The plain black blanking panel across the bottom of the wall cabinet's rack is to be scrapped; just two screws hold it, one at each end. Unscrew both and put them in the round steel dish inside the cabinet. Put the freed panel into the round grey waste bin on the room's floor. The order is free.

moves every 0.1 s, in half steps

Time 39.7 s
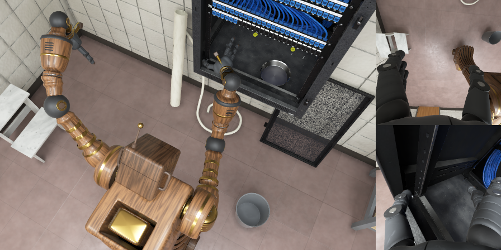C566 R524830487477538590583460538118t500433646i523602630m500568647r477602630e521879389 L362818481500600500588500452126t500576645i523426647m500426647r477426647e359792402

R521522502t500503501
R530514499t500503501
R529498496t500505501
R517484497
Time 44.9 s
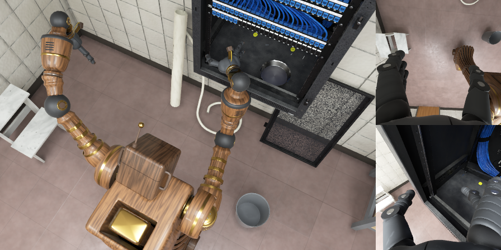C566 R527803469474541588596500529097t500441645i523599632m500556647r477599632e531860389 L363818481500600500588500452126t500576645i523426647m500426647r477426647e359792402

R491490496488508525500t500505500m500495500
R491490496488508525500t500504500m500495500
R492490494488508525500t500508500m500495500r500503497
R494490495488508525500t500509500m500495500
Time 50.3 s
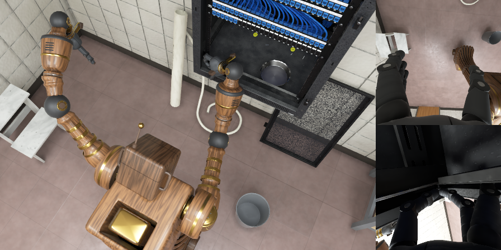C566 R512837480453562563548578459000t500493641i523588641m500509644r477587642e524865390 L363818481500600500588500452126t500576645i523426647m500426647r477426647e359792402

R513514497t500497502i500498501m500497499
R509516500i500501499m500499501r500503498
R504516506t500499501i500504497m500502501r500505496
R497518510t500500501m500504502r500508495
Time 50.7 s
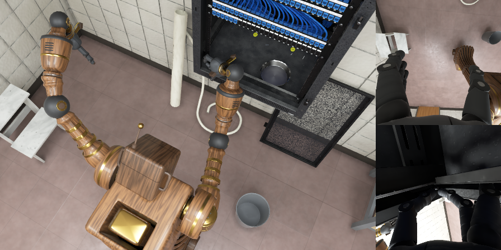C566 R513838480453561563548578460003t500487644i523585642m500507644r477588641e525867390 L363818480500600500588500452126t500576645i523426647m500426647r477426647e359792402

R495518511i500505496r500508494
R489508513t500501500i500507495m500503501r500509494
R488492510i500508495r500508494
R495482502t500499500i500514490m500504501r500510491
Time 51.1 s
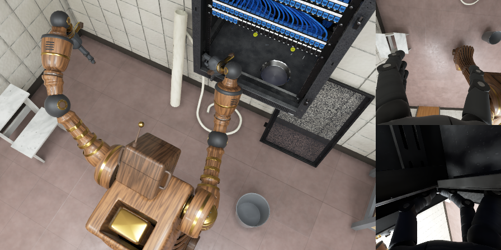C566 R511838482453562562548578459007t500487644i523593636m500512646r477596635e523866390 L363818482500600500588500452126t500576645i523426647m500426647r477426647e359792402

R503484495i500512491m500504501r500509492
R506488492i500507494r500504496
R508492493i500505496r500504496
R513504491i500502497r500504496
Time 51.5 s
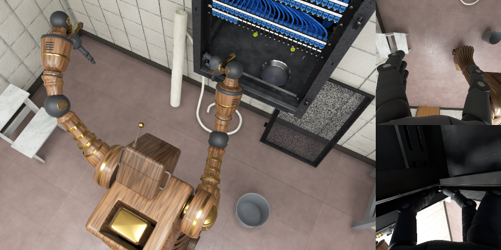C566 R512837481453562563548578459014t500484645i523601631m500517647r477599633e524865390 L363818481500600500588500452126t500576645i523426647m500426647r477426647e359792402

R514514489i500503497m500497499r500504496
R507516495
R498512499t500501500i500503498
R496510498i500503497
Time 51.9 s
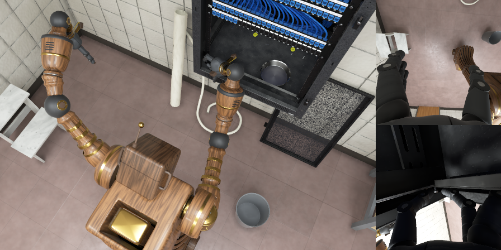C566 R513839481453562563549578460015t500481646i523603629m500514647r477599633e525867390 L363818481500600500588500452126t500576645i523426647m500426647r477426647e359792402

Rt500504499i500503497
Rr500504496
Rt500506498i500499500
Rt500507498
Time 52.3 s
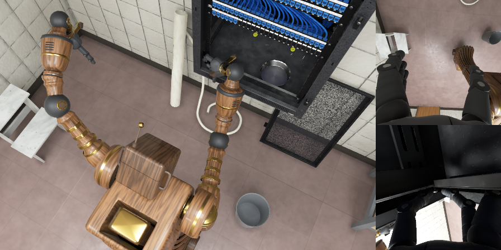C566 R513839481453562563548578460016t500481646i523600631m500514647r477599633e525868390 L363818481500600500588500452126t500576645i523426647m500426647r477426647e359792402

R497506501
R495510502t500508497r500504496
R489502504i500506494
R486488506t500508497i500507493
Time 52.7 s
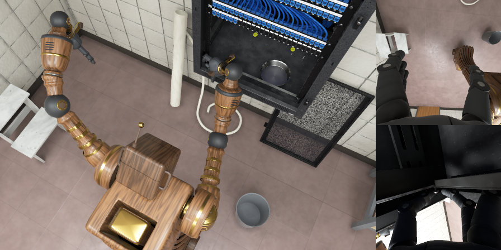C566 R511839482453562563548578459011t500485644i523598634m500514647r477598633e524868390 L363818481500600500588500452126t500576645i523426647m500426647r477426647e359792402

R492482503i500508492
R499484497t500501500i500508492r500504496
R507490495t500497501i500506495
R510492494i500504497
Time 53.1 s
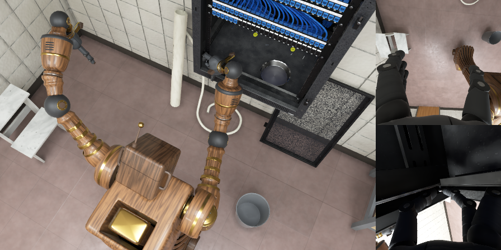C566 R512837482453562563548578459012t500488644i523602630m500517647r477598633e524865390 L363818481500600500588500452126t500576645i523426647m500426647r477426647e359792402

R513502491t500496501i500504497
R514514489i500503496m500496499r500504496
R508516493t500498501i500503496
R499514497i500504496m500499500
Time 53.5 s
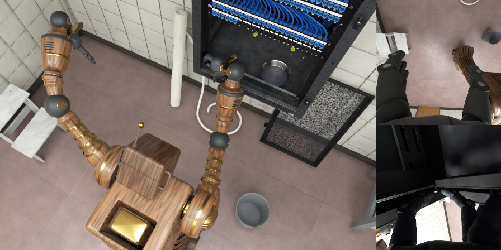C566 R513838481453562563548578460014t500482645i523600631m500514647r477598633e525867390 L363818481500600500588500452126t500576645i523426647m500426647r477426647e359792402

R493514501t500502500i500503497
R490514502i500503497r500504497
R487502503t500504499
R482488505t500505499i500503497r500504496
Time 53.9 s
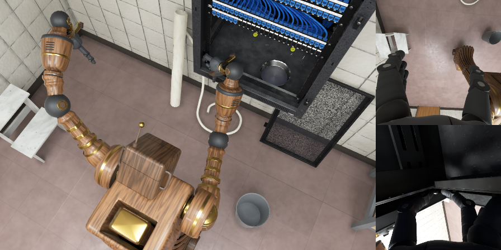C566 R512839482453562562549577460013t500483646i523602629m500514647r477601631e524867390 L363818481500600500588500452126t500576645i523426647m500426647r477426647e359792402

R486482502t500505499i500502498r500503497
R496486496t500502499
R504490493t500500499
R507490490t500499500i500503498
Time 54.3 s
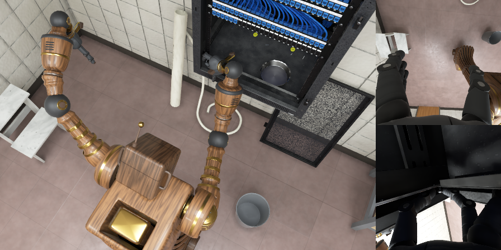C566 R512837482452562562548578460013t500486644i523601629m500516648r477603629e524865390 L363818481500600500588500452126t500576645i523426647m500426647r477426647e359792402

R512498488m500498499
R515512487i500502499
R508516493m500497499
R498514499i500503498m500499500
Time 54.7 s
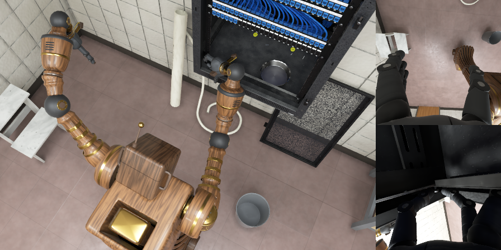C566 R514838480453562563548578460014t500482646i523602630m500514647r477603629e525867390 L363818481500600500588500452126t500576645i523426647m500426647r477426647e359792402

R493514501i500504496
R489514504
R486504506t500505499i500504496
R484488505t500505498i500503497
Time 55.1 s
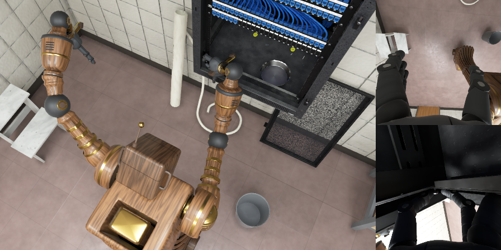C566 R512840482453562562548578459012t500483645i523604628m500514647r477603629e524867390 L363818481500600500588500452126t500576645i523426647m500426647r477426647e359792402

R488480501i500505495
R498484495t500501500
R506494492i500501499
R510502489t500499500m500499499
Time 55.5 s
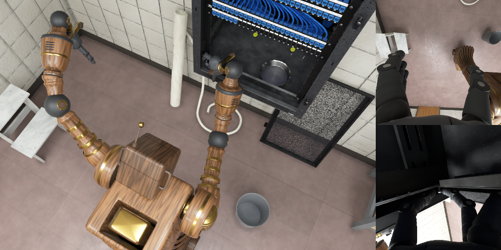C566 R512838482453562563548578460012t500485645i523605627m500515647r477603629e524865390 L363818481500600500588500452126t500576645i523426647m500426647r477426647e359792402

Rt500499500i500499500
R503502495i500500499
Ri500501499
Ri500501500
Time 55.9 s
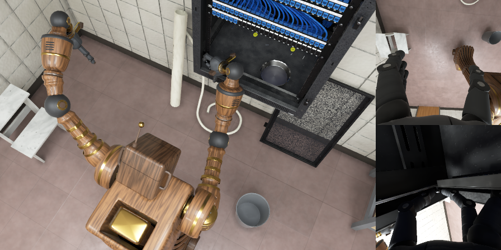C566 R512838481453562563548578460012t500484645i523601630m500514646r477603629e524866390 L363818481500600500588500452126t500576645i523426647m500426647r477426647e359792402

hold
R496498498i500502498
R493496501i500502498
R494492499i500503497
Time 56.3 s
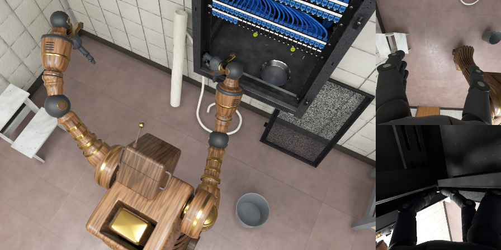C566 R512838481453562563548578459012t500484645i523602630m500514647r477603629e524866390 L363818481500600500588500452126t500576645i523426647m500426647r477426647e359792402

R499488497i500504496
R507498495i500505495
R514512489i500503497
R508516493
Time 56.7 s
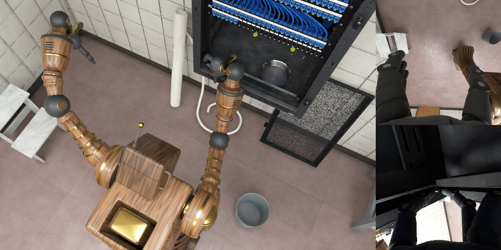C566 R513838481453562563548578460013t500484645i523602629m500515647r477603629e525866390 L363818481500600500588500452126t500576645i523426647m500426647r477426647e359792402

R498514499
R493514501i500504496
R492512503t500504499
R487502505t500505499i500503497
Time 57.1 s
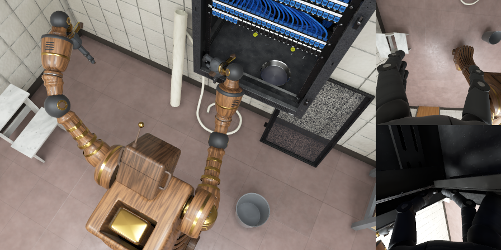C566 R512840481453562562549577460015t500481646i523603628m500514646r477603629e524868390 L363818481500600500588500452126t500576645i523426647m500426647r477426647e359792402

R484488505t500506499
R488482501i500502497
R497484496t500501500
R505488494t500499500
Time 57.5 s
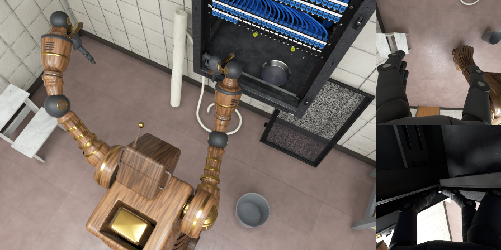C566 R511837482453562563548578459012t500486645i523602630m500516647r477603629e524865390 L363818481500600500588500452126t500576645i523426647m500426647r477426647e359792402

R508490493
R512500490m500497499
R516514490t500499500m500496499
R509518495i500504495
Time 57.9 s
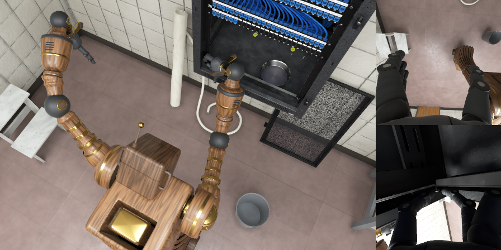C566 R514838480453562563548578460014t500483645i523601631m500514647r477603629e525867390 L363818481500600500588500452126t500576645i523426647m500426647r477426647e359792402

R498514499i500505494m500499500
R494514504i500505494
R491514505t500504499i500505493
R487502505i500506492
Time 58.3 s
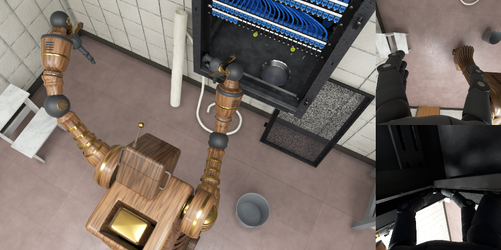C566 R512840481453562563548578460015t500481646i523601630m500514647r477603629e524868390 L363818481500600500588500452126t500576645i523426647m500426647r477426647e359792402

R484488505t500505499i500507491
R490482502t500505499i500507491
R499484497t500501500i500507490
R505488494i500507491
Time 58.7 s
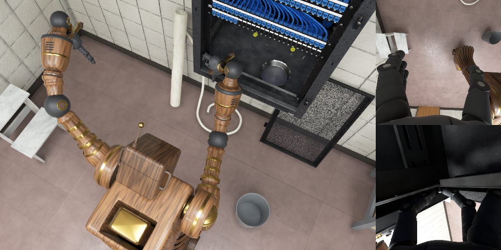C566 R511837482453562563548578459012t500486645i523605627m500516647r477603629e524865390 L363818481500600500588500452126t500576645i523426647m500426647r477426647e359792402

R508490493i500507491
R512500490t500499500i500507490
R515512487t500499500i500507490m500496498
R509516491i500507490
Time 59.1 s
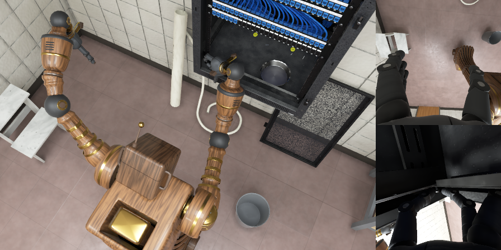C566 R514838481453561563548578460013t500483645i523606626m500514646r477603629e525866390 L363818481500600500588500452126t500576645i523426647m500426647r477426647e359792402

R499514497i500508489m500499500
R493514501i500508489
R490514502t500503499i500507489
R487504505t500504499i500506491
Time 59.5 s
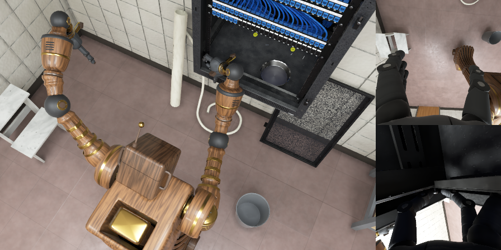C566 R512840481453562562549577460014t500482646i523610622m500514647r477603629e524867390 L363818481500600500588500452126t500576645i523426647m500426647r477426647e359792402

R482490505i500505492
R487482500t500504499i500504494
R496484494t500501500i500503494
R504488491i500503495
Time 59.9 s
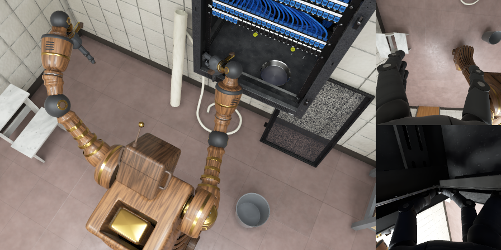C566 R511837482452562562548578460012t500485645i523610622m500515647r477603629e524865390 L363818481500600500588500452126t500576645i523426647m500426647r477426647e359792402

R507488490t500499500i500503495m500499499
R511498487i500503495
R513512487i500503495
R508516493i500504494m500497499
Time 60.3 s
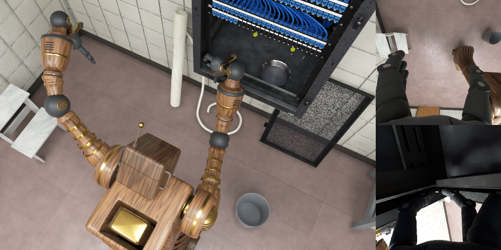C566 R514838481452561563548578460014t500483645i523607625m500514646r477603629e525866390 L363818481500600500588500452126t500576645i523426647m500426647r477426647e359792402

R499514497i500505493m500499500
R493514501i500505492
R490514502t500503499i500505492
R487504505t500504499i500505492
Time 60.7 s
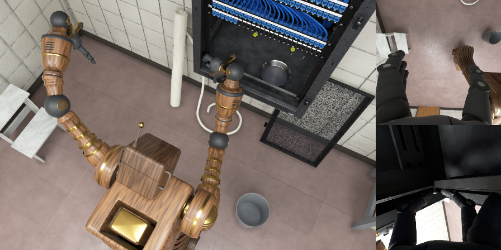C566 R513839481453562563549578461015t500481646i523608624m500514646r477603629e524867390 L363818481500600500588500452126t500576645i523426647m500426647r477426647e359792402

R482490505t500505499i500505493
R487482500t500505499i500504494
R496484496t500502500i500503494
R504494491t500499500i500503494
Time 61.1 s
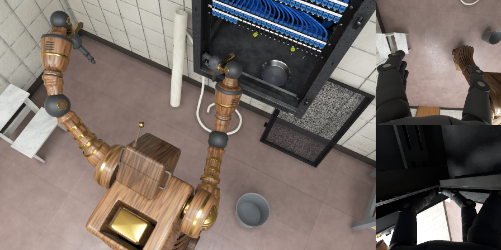C566 R511838482452562562548578460012t500486645i523608624m500515647r477603629e524865390 L363818481500600500588500452126t500576645i523426647m500426647r477426647e359792402

R510500489t500499500i500504494
R509502491i500504493
Ri500505492
R500502496i500505492
Ri500506492
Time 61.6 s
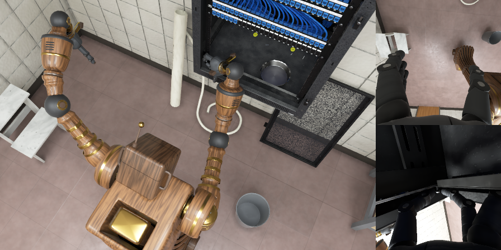C566 R513838481453562563548578460012t500484645i523607625m500514647r477603629e525866390 L363818481500600500588500452126t500576645i523426647m500426647r477426647e359792402

Rt500497500i500506491m500502500
R502500496i500506491
R504498496i500506491
Ri500506491
Ri500506491m500501500
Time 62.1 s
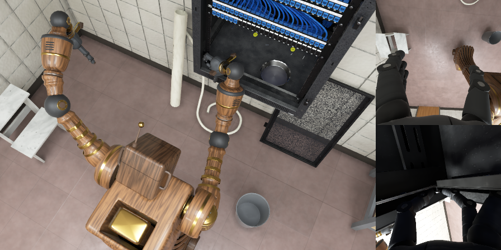C566 R513838481452562563548578460016t500482645i523608624m500516647r477603629e525866390 L363818481500600500588500452126t500576645i523426647m500426647r477426647e359792402

R502500496t500503500i500501498m500497500
Rt500505500i500497503m500495500
Ri500495504
Rt500500499i500497503m500495500
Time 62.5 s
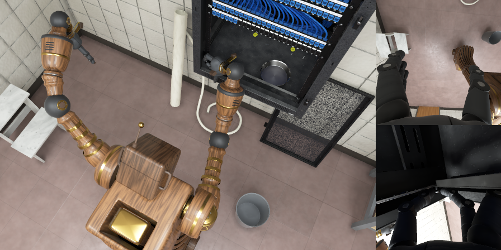C566 R513838481453562563548578459010t500484645i523602630m500512647r477603629e525866390 L363818481500600500588500452126t500576645i523426647m500426647r477426647e359792402

R500500500t500499500m500495500
Rm500495500
Rt500502499m500498499
Rt500506498i500501499m500493497r500497502
Rt500509497i500497503m500489494r500494505
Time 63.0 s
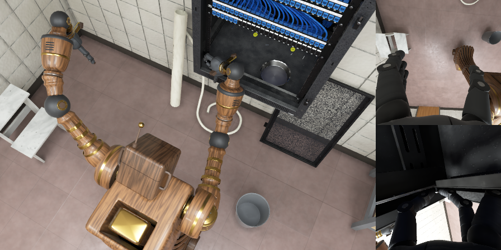C566 R513838481453562563548578459008t500484645i523600631m500509647r477601630e525866390 L363818481500600500588500452126t500576645i523426647m500426647r477426647e359792402

Rt500509497i500493505r500494505
Ri500492506m500488495r500494505
Ri500494505r500494505
Ri500493504r500493505
